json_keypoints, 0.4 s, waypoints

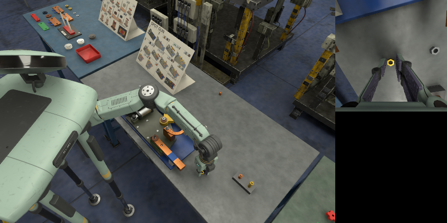R 208 -617 19, 0 0 -100, 69 -72 0, 24. Base. Camera -237 -572 1005, 60 17 -79, 28 -96 0
{"arm": {"points": [208.0, -616.7, 138.5, 192.8, -601.3, 18.5, 223.4, -633.2, 18.6]}, "base": [0.0, 0.0, 0.000]}

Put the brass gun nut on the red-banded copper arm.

{"arm": {"points": [208.0, -616.7, 138.7, 198.6, -607.4, 18.6, 217.7, -627.2, 18.8]}, "base": [0.0, -0.1, 0.000]}
